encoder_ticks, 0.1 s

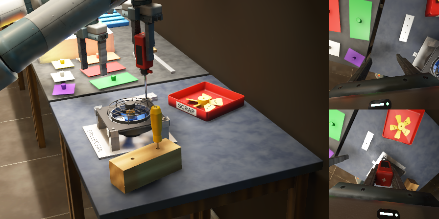R joints 118 2 -110 77 -58 80 -139, 612 79 231, 0 0 -100, 45 -89 0, 42. L joints 85 58 -75 123 94 -100 92, 495 301 128, 0 -1 -100, 45 -89 1, 92. Torso joints 603. Base. Camera 135 -1433 777, 30 85 -42, 94 -35 -3
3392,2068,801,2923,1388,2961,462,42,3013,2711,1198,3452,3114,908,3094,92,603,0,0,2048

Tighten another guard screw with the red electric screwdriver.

3384,2067,798,2923,1384,2955,461,31,3013,2710,1198,3448,3114,908,3092,92,603,0,0,2048
